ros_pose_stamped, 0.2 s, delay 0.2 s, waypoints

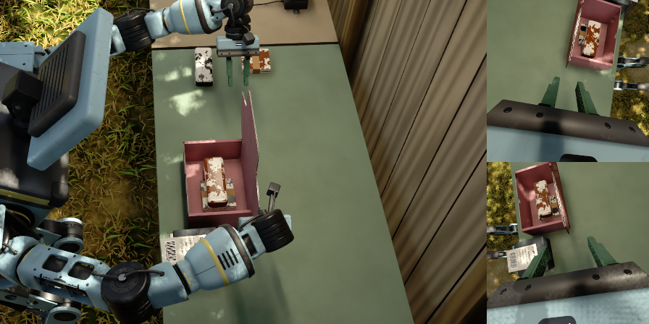R 652 -209 196, 1 56 -83, 100 -1 0, 73. L 654 233 205, 0 -53 -85, -100 1 0, 32. Base. Camera 439 -970 1541, 12 57 -81, 99 -12 6
right_pose: {position: {x: 0.6522, y: -0.2092, z: 0.1956}, orientation: {x: -0.680, y: -0.673, z: -0.209, w: 0.204}}
right_gripper: {position: 0.0734}
left_pose: {position: {x: 0.6539, y: 0.2331, z: 0.2054}, orientation: {x: 0.676, y: -0.683, z: 0.196, w: 0.195}}
left_gripper: {position: 0.0318}
base: {forward: 0.0000, left: 0.0000, turn_left: 0.000}

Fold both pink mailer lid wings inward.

right_pose: {position: {x: 0.6531, y: -0.1983, z: 0.1882}, orientation: {x: -0.680, y: -0.673, z: -0.209, w: 0.204}}
right_gripper: {position: 0.0359}
left_pose: {position: {x: 0.6558, y: 0.2192, z: 0.1965}, orientation: {x: 0.676, y: -0.683, z: 0.196, w: 0.196}}
base: {forward: 0.0007, left: 0.0001, turn_left: 0.000}
